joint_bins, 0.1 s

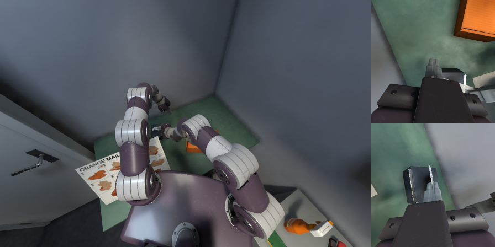R joints -48 52 34 70 -16 -31 -57, 442 287 933, 42 69 -58, 63 24 74, 0. L joints 16 55 22 53 30 54 -115, 585 249 958, 10 -39 -91, -98 -18 -3, 0. Torso joints 798. Base. Head 12 54. Camera 15 17 1664, 57 12 -81, 20 -98 0

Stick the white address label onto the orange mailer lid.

129 125 125 128 122 133 133 0 128 128 128 128 128 128 128 0 128 128 128 128 128 128
